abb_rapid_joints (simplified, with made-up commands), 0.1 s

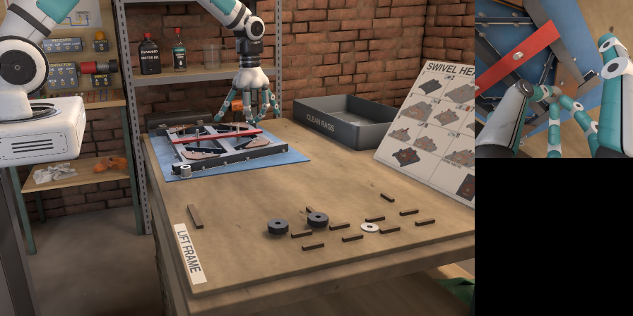R joints -16 37 90 -1 53 104, 628 161 114, 0 -1 -100, 4 -100 1, 17, tips 0 -16 145, 94 -31 142, 11 12 146, -9 14 145, -98 -32 141. Torso joints 694. Base. Camera 256 -935 394, 27 91 -33, 95 -30 -4
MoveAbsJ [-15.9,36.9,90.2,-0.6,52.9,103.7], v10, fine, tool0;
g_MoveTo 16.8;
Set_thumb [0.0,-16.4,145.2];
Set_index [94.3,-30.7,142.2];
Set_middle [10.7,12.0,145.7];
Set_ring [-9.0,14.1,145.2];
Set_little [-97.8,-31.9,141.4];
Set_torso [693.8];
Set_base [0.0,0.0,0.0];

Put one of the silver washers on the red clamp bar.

MoveAbsJ [-20.1,37.5,89.7,-0.1,52.7,108.6], v300, fine, tool0;
g_MoveTo 2.3;
Set_thumb [0.0,6.6,129.3];
Set_index [92.4,-29.8,143.1];
Set_middle [-3.4,-4.9,131.7];
Set_ring [1.9,-2.9,132.3];
Set_little [-101.3,-32.9,138.4];
Set_base [0.0,0.1,0.0];
